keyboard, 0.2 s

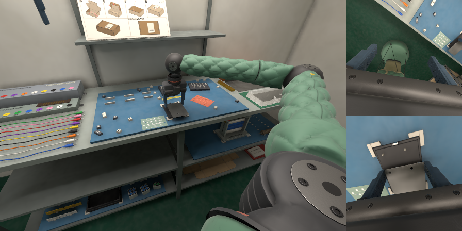R 6 411 655, 0 100 0, 95 0 31, 81. L -351 24 375, 0 100 0, 77 0 64, 110. Base. Camera 460, 0 60 80, 100 0 0

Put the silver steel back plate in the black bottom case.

R> a5 f3 w9 x5
